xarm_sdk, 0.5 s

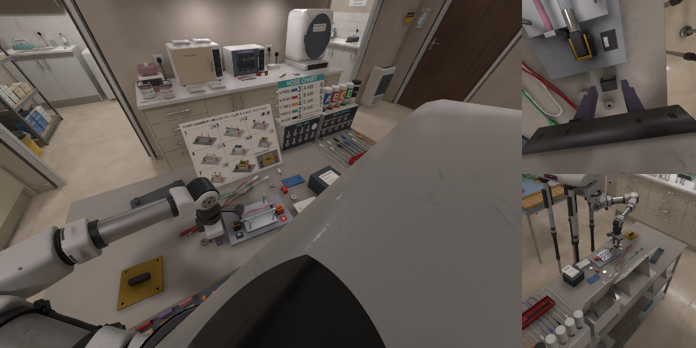R 535 -140 41, 1 0 -100, -94 35 -1, 43. Base. Camera 230 -56 601, 53 -49 -69, -68 -73 0
arm.set_servo_cartesian([535.1, -140.2, 41.0, -179.7, 0.3, -110.5])
arm.set_gripper_position(331)
base.move(0.0, 0.0, 0.0)

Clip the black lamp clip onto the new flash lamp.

arm.set_servo_cartesian([534.9, -140.2, 21.8, -179.6, 0.3, -110.5])
base.move(-0.1, -0.1, 0.0)
